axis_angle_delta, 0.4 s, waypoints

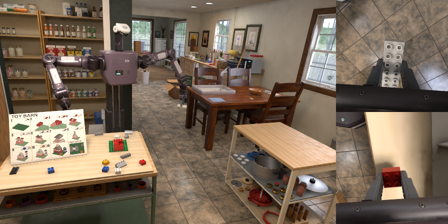R 236 -474 74, 0 0 -100, 97 -26 0, 31. L 66 673 82, 0 0 -100, -58 82 0, 30. Base. Camera 1887 -663 789, -79 51 -33, 52 85 5

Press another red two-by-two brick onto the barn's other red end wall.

right position: 4.5 13.9 1.5; rotation: 0.54 0.70 -0.47 0.6; gripper: 0.0
left position: 0.1 0.0 0.0; gripper: 0.0
base: 0.0 0.0 0.0
